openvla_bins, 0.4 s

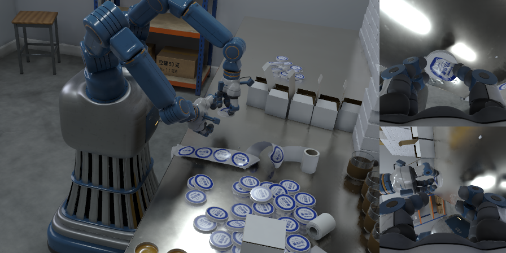R 68 -36 1484, 52 5 85, -32 94 14, 44, tips 0 -33 109, 15 33 110, -15 33 111. L 139 -73 1610, -6 87 49, 35 48 -81, 41, tips 0 28 115, 17 -35 118, -16 -36 118. Camera 803, 6 -87 -49

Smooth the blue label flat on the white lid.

140 121 159 130 123 123 112 128 128 128 128 129 128 128 127 128 129 118 121 133 80 102 59 128 128 128 128 128 128 128 128 128
